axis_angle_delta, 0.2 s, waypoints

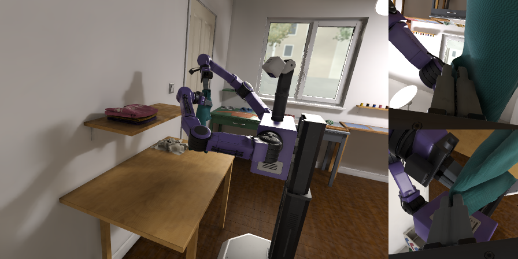R 478 -88 508, -31 54 -79, 31 -72 -61, 4. L 447 -78 426, -41 -87 -26, 90 -43 0, 7. Base. Camera 73 1133 638, 34 -90 -29, -93 -37 7

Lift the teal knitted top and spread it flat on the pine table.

right position: 0.0 -0.2 0.4; rotation: 0.56 -0.59 0.59 0.1; gripper: 1.5
left position: 0.0 0.0 0.0; rotation: -0.82 -0.56 -0.13 0.1; gripper: 0.5
base: 0.0 0.0 0.0
